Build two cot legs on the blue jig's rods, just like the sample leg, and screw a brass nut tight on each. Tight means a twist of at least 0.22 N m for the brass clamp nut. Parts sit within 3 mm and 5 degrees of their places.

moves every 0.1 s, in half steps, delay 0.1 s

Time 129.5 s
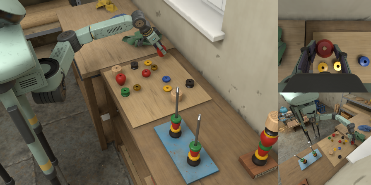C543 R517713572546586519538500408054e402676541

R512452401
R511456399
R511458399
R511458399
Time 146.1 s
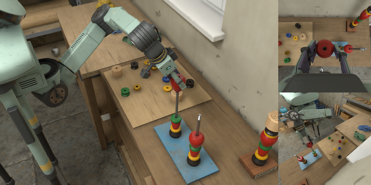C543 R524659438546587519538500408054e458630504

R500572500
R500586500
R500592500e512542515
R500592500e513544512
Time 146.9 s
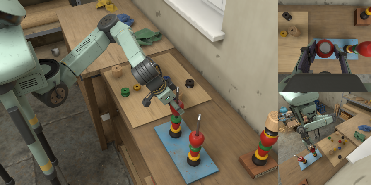C543 R524693438546587519538500408054e462645510

R500524500
R499510498
hold
hold
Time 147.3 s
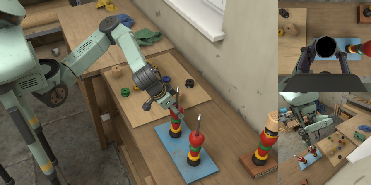C543 R524697438546587519539500408054e462646510

hold
R500500500500500500514
hold
hold
hold
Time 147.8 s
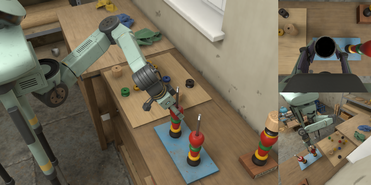C543 R524697437546587519538500408061e463646510

hold
hold
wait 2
R488488496
R473476490
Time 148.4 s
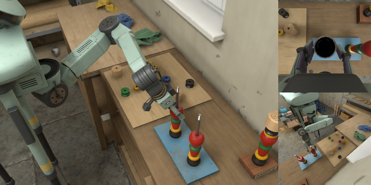C543 R524696437546587519538500408068e462646510

R456460488
R445452494
R445464524500496500500e470486523
R453484559502494499500e453504548
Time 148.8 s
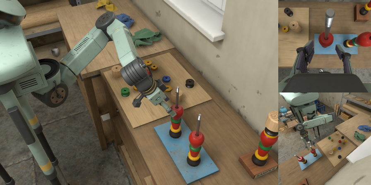C543 R514688436547586519538499408068e460641510

R463502587500492500500
R468512602500492500500
R476518608502492499500
R483526610503492501488
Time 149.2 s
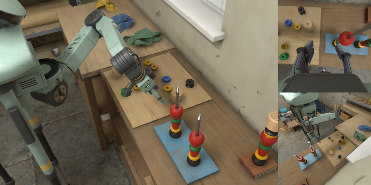C543 R506688455547586522543499410068e446644523

R495534606501492502500
R503540607500492500500e419552547
R513544604502492499500e430552537
R520548599502492499500
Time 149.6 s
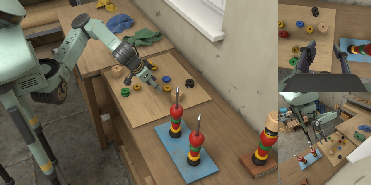C543 R505696478545586524548499412056e427654535

R527552594502492499500
R529554589501494497500
R533560584501496497500
R534562573502496499500
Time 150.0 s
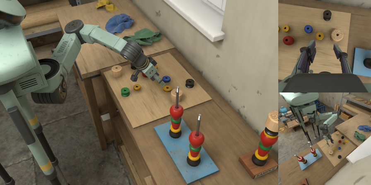C543 R511709500544585527553500415056e414666540

R530552549
R521538524
R511520507
hold
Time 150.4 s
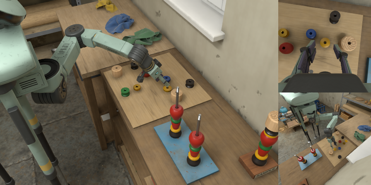C543 R515718507544585528554500416056e413670540

hold
hold
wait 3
R508512504
R516528509e512522498
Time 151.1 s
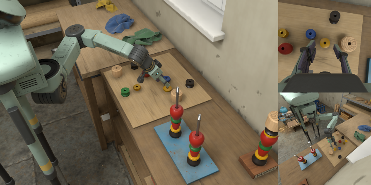C543 R516718507544585528554500416056e414670540

R524542513
R526548514
R521540512
R513526508
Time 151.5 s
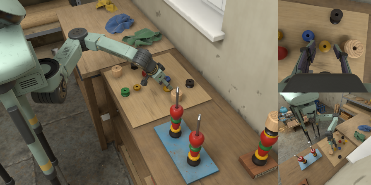C543 R520726510544585528554500416056e416675540

R508510504
R503504501500500500478
hold
hold
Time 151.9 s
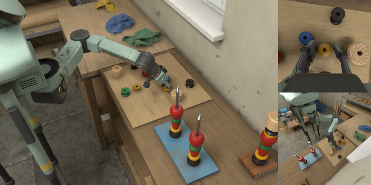C543 R522729511544585528554500416054e417677540

R500502500
hold
hold
hold
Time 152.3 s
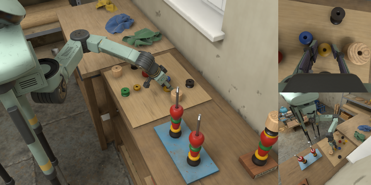C543 R522729511544585528554500416043e417676540

hold
R500486500
R499466498
R501438491
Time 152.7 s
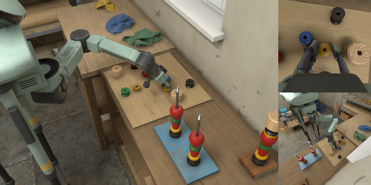C543 R522728511544585528554500416042e417676540

R504418475e514462497
R508416455500502500500e529460492
R510422437e545458484
R512426426500504500500
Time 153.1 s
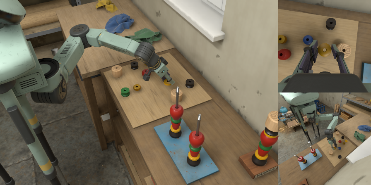C543 R523711504545585528553500415042e423666538

R513428421
R511426422500504500500
R510428420500504500500
R511430422500504500500
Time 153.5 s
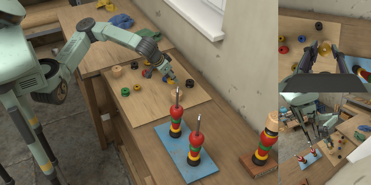C543 R525697489545585527551500414042e432658534

R512430424500504500500
R512428424500504500500
R513426421500504500500e553458452
R512428419500504500500
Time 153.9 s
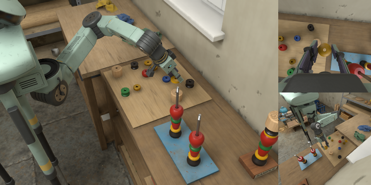C543 R528679470546585526548500412042e447645523

R511430422500504500500
R511428422500504500500
R511432422499504498500
R513438417499504498500
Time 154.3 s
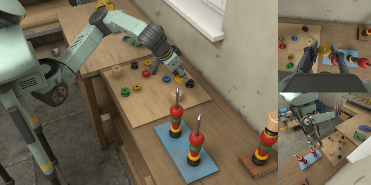C543 R531666456546585524546501411042e454637513

R513444411500504500500
R514456406500504500500
R514464400499506498500e539478418
R513478398499506498500e539486418
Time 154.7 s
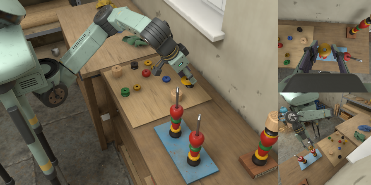C543 R534654437547585523544501410042e463628497

R515490397499506498500e537490417
R515500397
R514508406499504498500
R509510429499504498500
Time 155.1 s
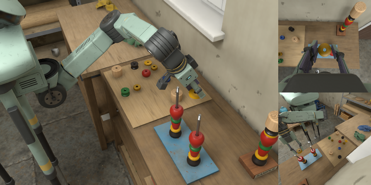C543 R537651414548585521540500409042e471626479

R505508454
R503504480
hold
hold
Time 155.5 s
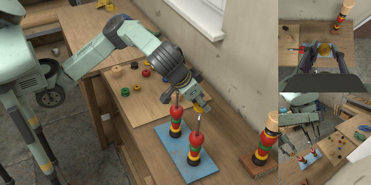C543 R539652403549585520539500408042e474626470

hold
hold
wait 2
R500514500
R502528499
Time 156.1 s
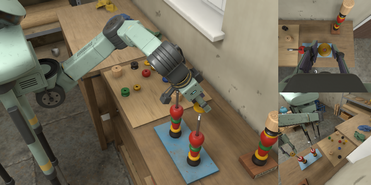C543 R539653403549585520539500408042e474627470

R502534499
R502532499501502502500
R500526500
R500518500
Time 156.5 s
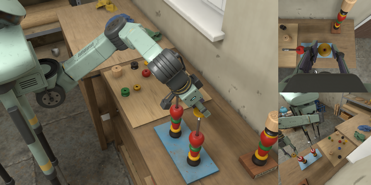C543 R540659403548585520538500408042e475629472

hold
hold
hold
hold
R500516500
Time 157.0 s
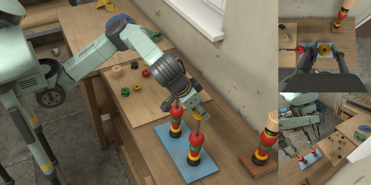C543 R539661403548585520538500407042e476629472

R500536500
R500566500
R500588500
R500590500e518542515
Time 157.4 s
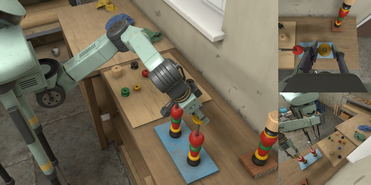C543 R539671403548585520538500408042e478634474

R500574500
R500550500
R499530503
R498514501
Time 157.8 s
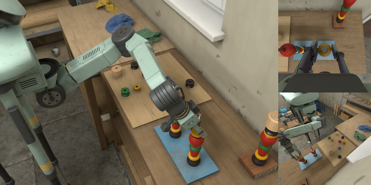C543 R540685403548585520538500408042e480640476

hold
hold
hold
R500500500500500500513
hold
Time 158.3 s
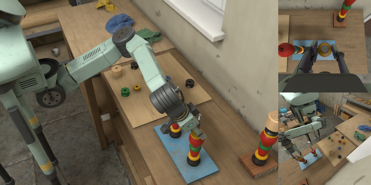C543 R539686403548585520538500407042e480640476

hold
hold
hold
hold
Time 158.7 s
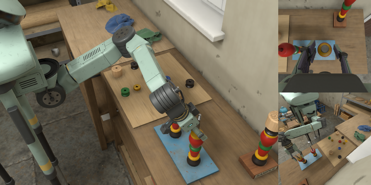C543 R539686403548585520538500408056e480640476

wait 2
R488494496
R471486489
R445474481500498500500
R425468480
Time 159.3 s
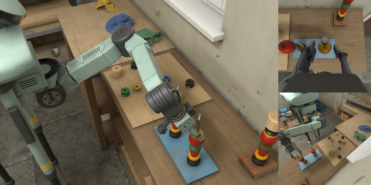C543 R535684402548585520538500408056e480639476

R427478504500494500500
R437492537500490500500
R450508570501486502500e479500560
R458518591501484502500e473508575
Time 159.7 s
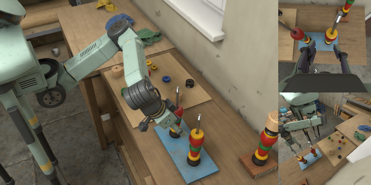C543 R519681407547585523544500410056e475634482

R462522598501484502500e467510581
R461524601501482502500
R464524602501482502500
R467522600501482502500
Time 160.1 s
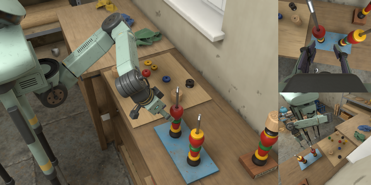C543 R510686428544585528554500416056e466636500

R471522604501482502500
R471522605500482500500e440524578
R476522606500482500500
R479522605501482502500
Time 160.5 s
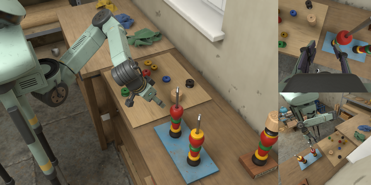C543 R504690447541585533563499423056e456639512

R484522605501484502500
R488520604501484502500
R491520607503484501500
R493520608502482499500
